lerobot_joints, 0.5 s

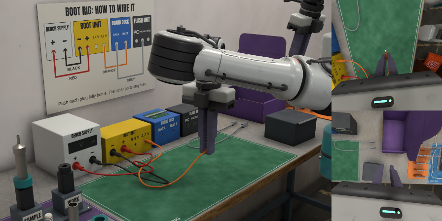R joints 145 45 -120 115 -64 80 -120, 425 -200 218, 25 0 -97, 0 -100 0, 23. L joints 117 62 -114 126 101 -83 -15, 363 253 64, 0 -1 -100, -97 -24 0, 10. Torso joints 283. Base. Camera -362 991 485, 74 -61 -29, -64 -77 -1
{"right_j1.pos": 145.1, "right_j2.pos": 44.9, "right_j3.pos": -120.2, "right_j4.pos": 114.6, "right_j5.pos": -64.1, "right_j6.pos": 79.7, "right_j7.pos": -120.4, "right_grip.pos": 18, "left_j1.pos": 117.4, "left_j2.pos": 61.5, "left_j3.pos": -113.9, "left_j4.pos": 125.7, "left_j5.pos": 100.7, "left_j6.pos": -82.7, "left_j7.pos": -15.5, "left_grip.pos": 7, "t1.pos": 282.5, "forward.pos": 0.0, "left.pos": 0.0, "turn_left.pos": 0.0}

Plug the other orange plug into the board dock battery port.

{"right_j1.pos": 145.1, "right_j2.pos": 44.9, "right_j3.pos": -120.2, "right_j4.pos": 114.5, "right_j5.pos": -64.1, "right_j6.pos": 79.7, "right_j7.pos": -120.4, "right_grip.pos": 18, "left_j1.pos": 118.0, "left_j2.pos": 49.6, "left_j3.pos": -110.9, "left_j4.pos": 110.1, "left_j5.pos": 107.3, "left_j6.pos": -85.2, "left_j7.pos": 7.8, "left_grip.pos": 0, "t1.pos": 282.5, "forward.pos": 0.0, "left.pos": 0.0, "turn_left.pos": 0.0}
